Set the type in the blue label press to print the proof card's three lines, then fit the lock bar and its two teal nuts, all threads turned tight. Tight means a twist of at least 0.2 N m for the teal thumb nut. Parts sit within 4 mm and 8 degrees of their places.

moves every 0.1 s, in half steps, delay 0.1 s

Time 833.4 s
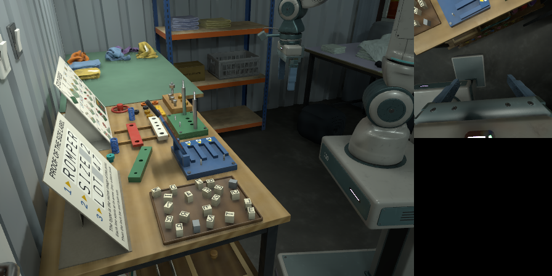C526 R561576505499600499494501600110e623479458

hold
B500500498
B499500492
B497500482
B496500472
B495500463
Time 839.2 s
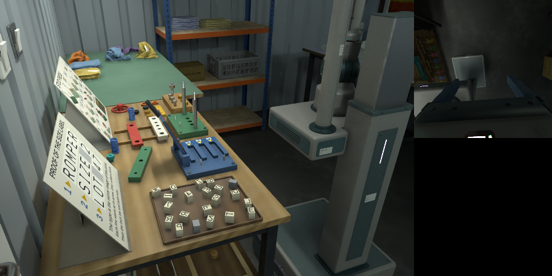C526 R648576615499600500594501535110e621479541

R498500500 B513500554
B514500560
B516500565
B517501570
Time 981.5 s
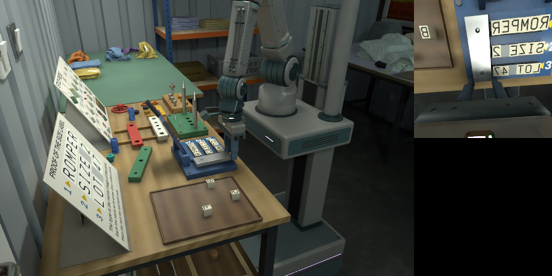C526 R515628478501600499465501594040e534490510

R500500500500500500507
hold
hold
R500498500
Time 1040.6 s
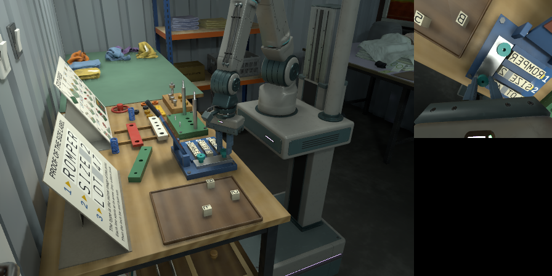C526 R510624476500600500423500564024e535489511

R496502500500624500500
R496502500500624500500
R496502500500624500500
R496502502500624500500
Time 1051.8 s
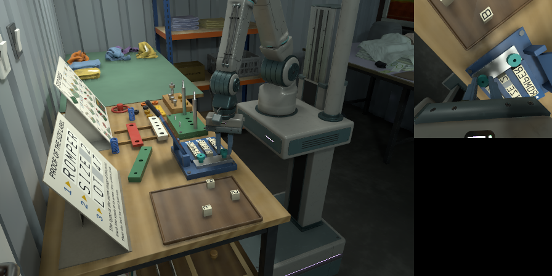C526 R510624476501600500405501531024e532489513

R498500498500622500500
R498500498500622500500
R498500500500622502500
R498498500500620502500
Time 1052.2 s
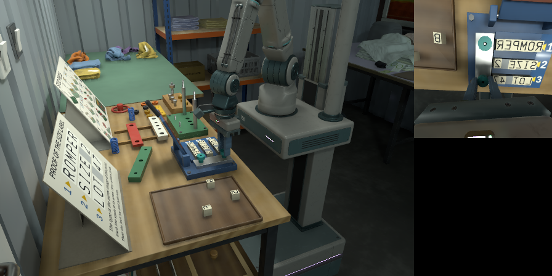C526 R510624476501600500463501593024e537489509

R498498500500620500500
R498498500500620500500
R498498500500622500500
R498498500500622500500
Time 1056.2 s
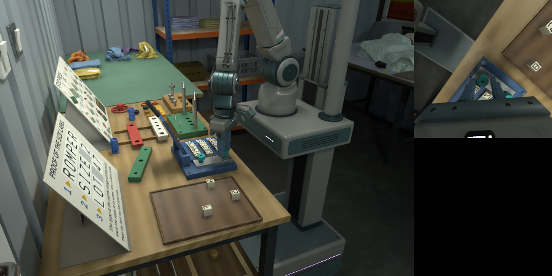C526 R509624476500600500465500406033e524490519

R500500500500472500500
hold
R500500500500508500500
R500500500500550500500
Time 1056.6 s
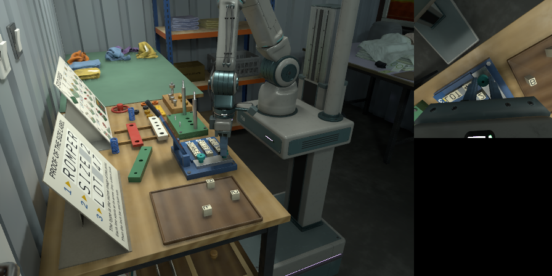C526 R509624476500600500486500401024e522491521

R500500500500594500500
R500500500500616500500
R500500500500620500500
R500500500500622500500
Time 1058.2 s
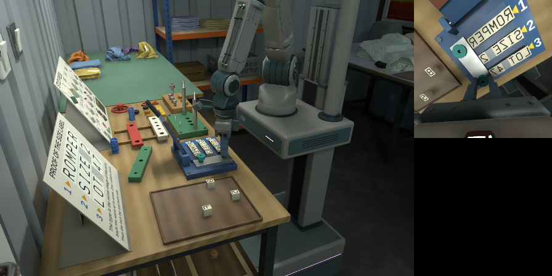C526 R510624476500600500527500596024e542489506

R498498500500622500500
R498498500500622500500
R498498500500620500500
R498498500500620500500
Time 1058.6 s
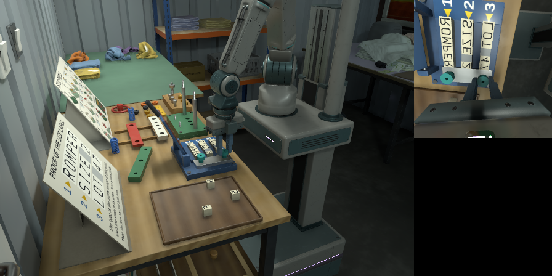C526 R510624476501600499591500542024e547490501

R498498500500614500500
R498498500500574500500
R498498500500532502500
hold
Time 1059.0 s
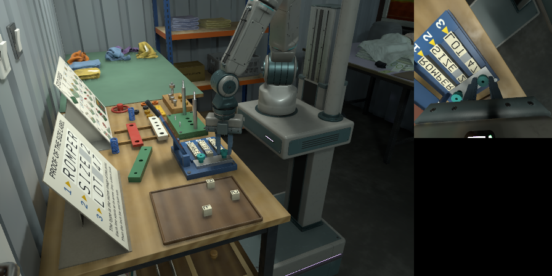C526 R509624476501600499598499480025e552492497

hold
R500498500500502500510
R500498500500502500508
hold
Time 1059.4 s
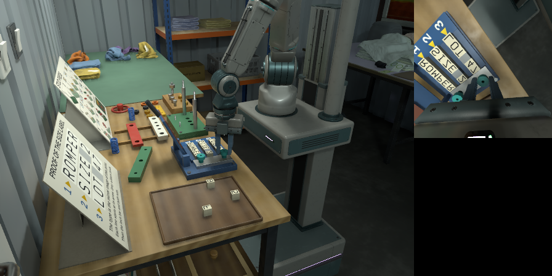C526 R509624476500600499598500478035e552492497

R500500502
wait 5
R500500500500500500467
hold
hold
hold
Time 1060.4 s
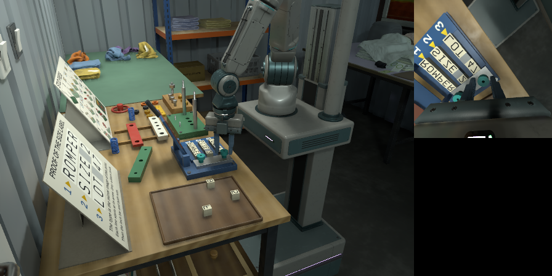C526 R509624476500600499597500477033e552491497

hold
hold
R500500500500504500500
R500500500500514500500
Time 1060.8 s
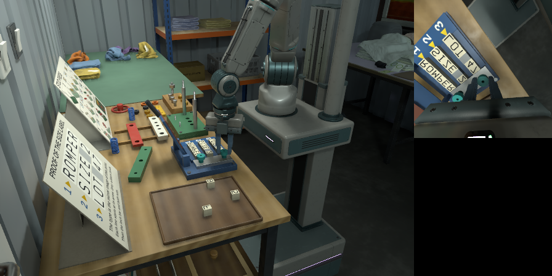C526 R509624476500600499597500478025e552491497

R500500500500522500500
R500500500500524500500
R500500502500520500500
hold
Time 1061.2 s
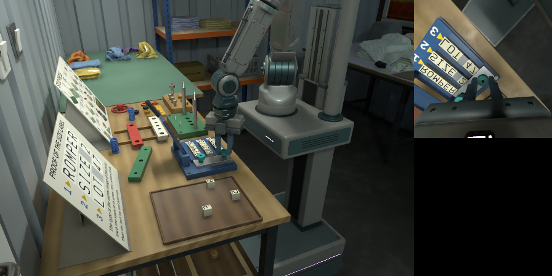C526 R509624476500600499594499465026e553492496

hold
R500500500502502500510
R500500500502502500507
hold
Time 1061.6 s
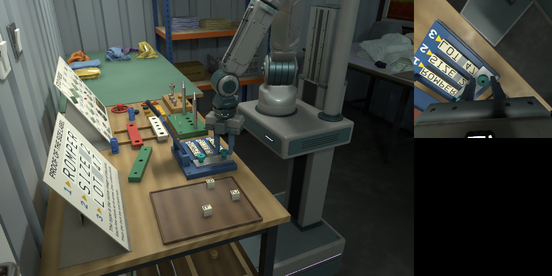C526 R509624476500600500593500463032e554492495

hold
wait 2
R500488500
R500472502500496500500
R498440500500478500500
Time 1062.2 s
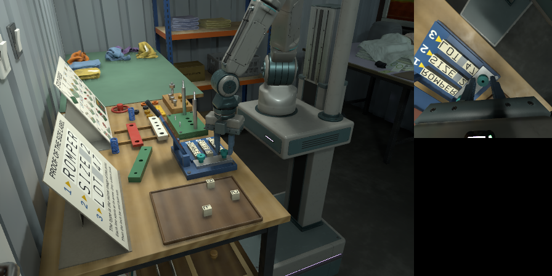C526 R509623476500600500593500462033e554492496

R498410496500456500527
R498392492500434500500
R500396492500418500500
R498424492500412500500
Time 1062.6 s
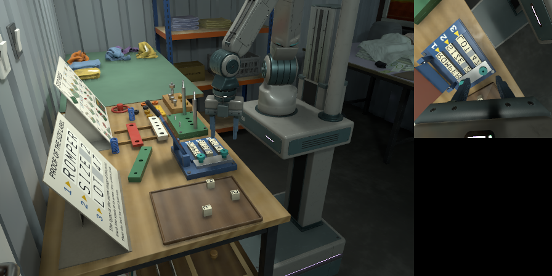C526 R509607475500600500600500490060e559484511

R498456492500418500500
R500482494502442500500
R500496496502466500500
hold
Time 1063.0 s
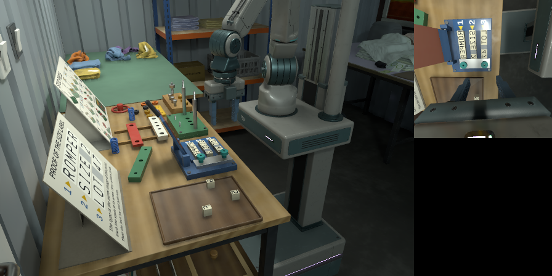C526 R509596474500600499590500544060e558481521

R500500500500496500500
hold
hold
hold
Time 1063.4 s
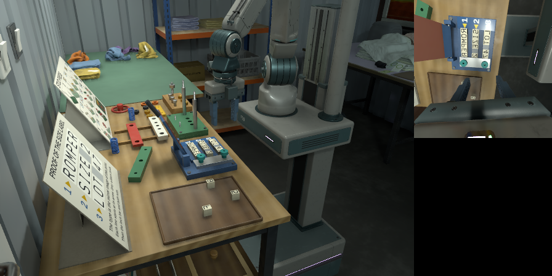C526 R509596474500600500587500550060e558481521

hold
hold
hold
hold
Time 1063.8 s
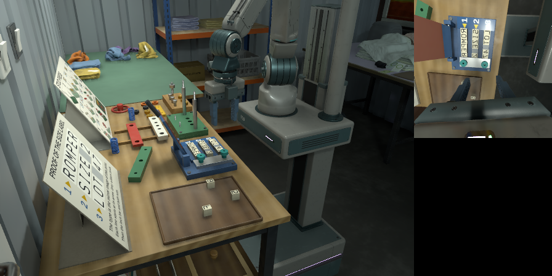C526 R509596474500600500587500549060e558481521

hold
hold
hold
hold
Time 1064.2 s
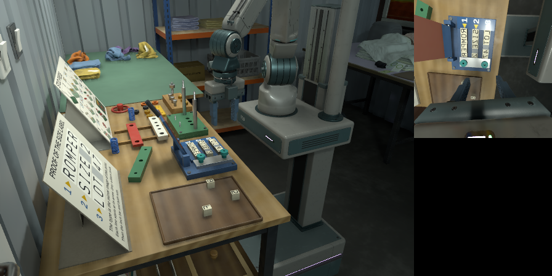C526 R509596474500600500587500549060e558481521

done
